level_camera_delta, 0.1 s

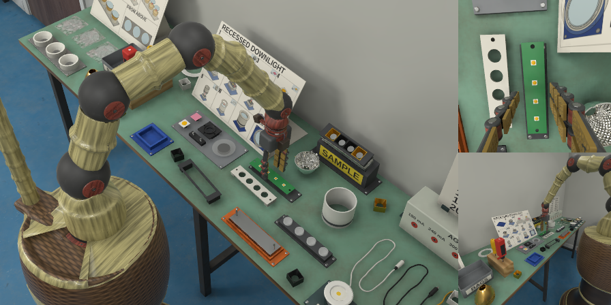R 126 1435 1225, -1 100 -1, 75 1 66, 51. Base. Camera 2287, -1 74 67, 100 1 0

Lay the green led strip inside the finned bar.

R501517501500500499497 B500500500
